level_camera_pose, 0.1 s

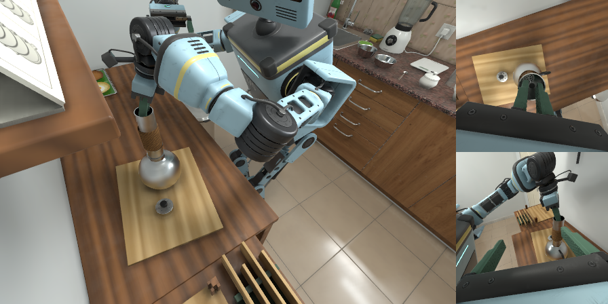R -159 277 723, 26 32 -91, -95 -7 -30, 110. L -213 384 490, -31 95 1, 0 -1 100, 15. Base. Camera 713, 4 75 67, 100 -5 0
R460569431526532409405493470110 L447596372469595501500499600015 B500500500

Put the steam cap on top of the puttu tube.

L449592371469595501500499600015
